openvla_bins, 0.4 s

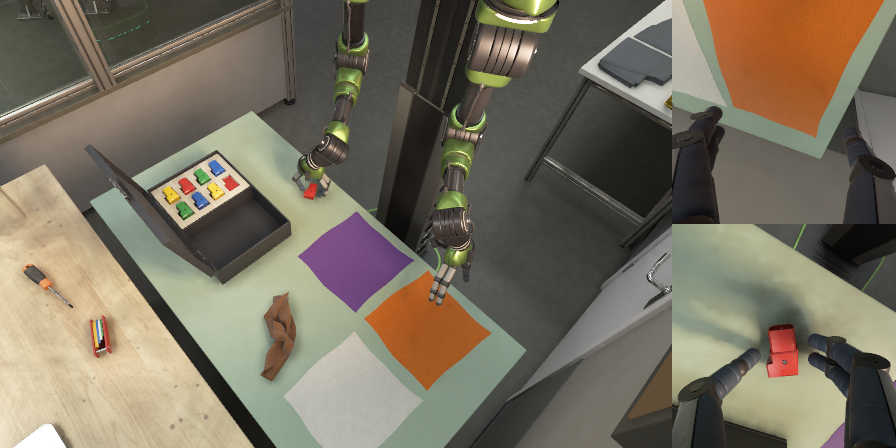R -84 -119 1532, -3 55 84, 96 24 -12, 52, tips 0 -35 145, 12 34 146, -12 34 147. L 318 174 1222, -4 88 47, 72 -30 62, 126, tips 0 75 145, 12 -74 147, -12 -74 147. Base. Camera 2084, 3 -55 -83

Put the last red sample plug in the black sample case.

128 128 128 128 128 128 82 128 133 128 128 123 128 128 123 128 128 128 128 128 128 128 255 128 128 128 128 128 128 128 128 128 128 128 128
